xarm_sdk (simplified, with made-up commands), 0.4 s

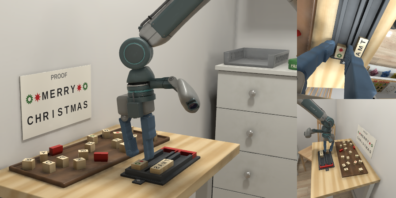R 517 213 49, -13 0 -99, -99 4 13, 30. Camera 57 1133 394, 44 -88 -20, -89 -45 1
arm.set_servo_cartesian([516.6, 213.3, 48.6, 172.7, -0.2, -92.1])
arm.set_gripper_position(286)

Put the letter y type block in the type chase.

arm.set_servo_cartesian([571.1, 231.2, 62.7, 177.3, 5.2, -102.1])
